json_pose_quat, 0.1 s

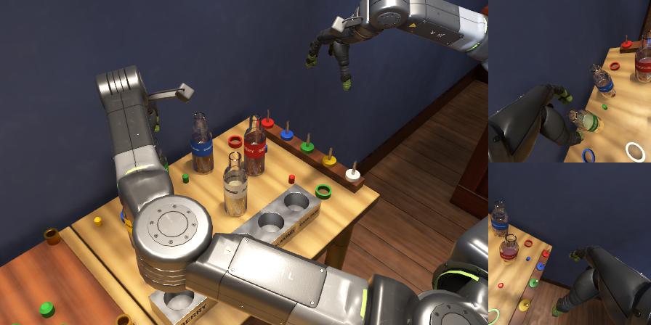R 569 -108 246, 0 0 -100, 100 0 0, 96, tips 15 -12 123, 23 106 124, 6 106 125, -10 40 66, -21 39 60. L 672 290 169, 0 0 -100, -89 46 0, 67, tips 15 -6 124, 24 -88 126, 7 -88 125, -10 -40 66, -22 -39 60. Base. Camera -27 530 775, 60 -41 -69, -56 -83 0
{"right": {"position": [0.569, -0.108, 0.246], "rotation": [0.001, -0.707, -0.707, 0.001], "gripper": 0.096, "thumb": [0.015, -0.012, 0.123], "index": [0.023, 0.106, 0.124], "middle": [0.006, 0.106, 0.125], "ring": [-0.010, 0.040, 0.066], "little": [-0.021, 0.039, 0.060]}, "left": {"position": [0.672, 0.290, 0.169], "rotation": [0.002, 0.519, -0.855, 0.000], "gripper": 0.067, "thumb": [0.015, -0.006, 0.124], "index": [0.024, -0.088, 0.126], "middle": [0.007, -0.088, 0.125], "ring": [-0.010, -0.040, 0.066], "little": [-0.022, -0.039, 0.060]}, "base": [0.000, 0.000, 0.000]}

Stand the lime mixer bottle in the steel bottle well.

{"right": {"position": [0.570, -0.108, 0.246], "middle": [0.005, 0.106, 0.125]}, "left": {"position": [0.672, 0.291, 0.138], "rotation": [0.003, 0.520, -0.854, 0.001], "thumb": [0.015, -0.005, 0.124], "index": [0.024, -0.087, 0.126], "ring": [-0.010, -0.040, 0.067], "little": [-0.021, -0.039, 0.060]}}
